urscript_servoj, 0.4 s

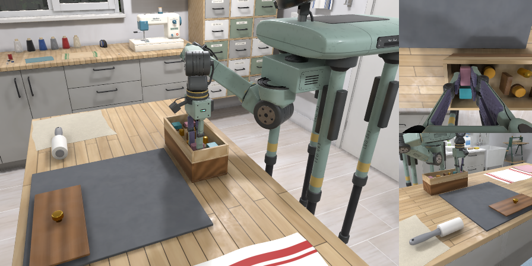R joints 63 111 -62 127 -56 97 72, 542 48 123, 0 0 -100, 0 -100 0, 21. Torso joints 619. Base. Camera 871 841 585, -35 -82 -45, -92 39 0
servoj([1.1012, 1.9431, -1.0822, 2.2223, -0.9797, 1.6989, 1.2506])
rq_move(210)
set_torso([0.619])
set_base([0.000, 0.000, 0.0000])

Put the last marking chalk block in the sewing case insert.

servoj([1.1040, 1.9341, -1.0969, 2.2360, -0.9945, 1.6851, 1.2527])
rq_move(226)
